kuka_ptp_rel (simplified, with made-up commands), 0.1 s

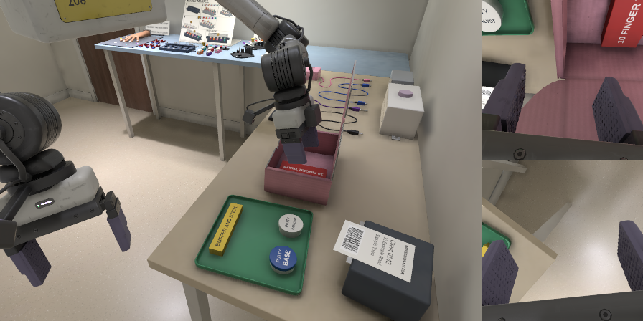R joints 33 61 -56 126 41 -82 87, 424 -300 160, 34 -6 -94, -46 -88 -11, 94. L joints 45 30 -65 105 35 -92 70, 512 127 135, 33 5 -94, -14 99 0, 64. Torso joints 442. Base. Camera 731 -339 464, -53 62 -58, 77 64 -2

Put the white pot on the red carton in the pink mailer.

R: PTP_REL {A1 -0.12, A2 -0.05, A3 -0.08, A4 -0.11, A5 -0.17, A6 0.14, A7 0.01}
L: PTP_REL {A1 0.51, A2 -2.59, A3 -1.43, A4 -3.13, A5 -0.94, A6 1.80, A7 -1.28}
SET_torso({t1 1.4})
